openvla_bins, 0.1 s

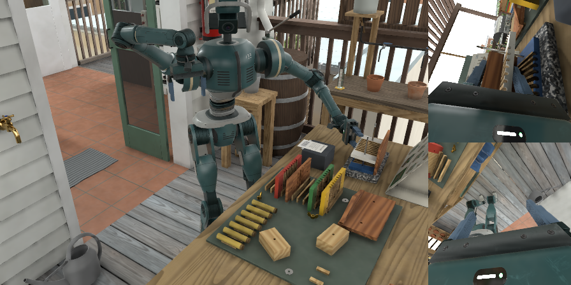R -97 -177 1430, 3 88 47, -93 20 -31, 110. L 636 -5 1684, 11 47 -88, 4 88 47, 56. Base. Camera 920, -3 -88 -47

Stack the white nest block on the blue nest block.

128 128 128 128 128 128 255 128 128 128 128 128 128 211 128 128 128
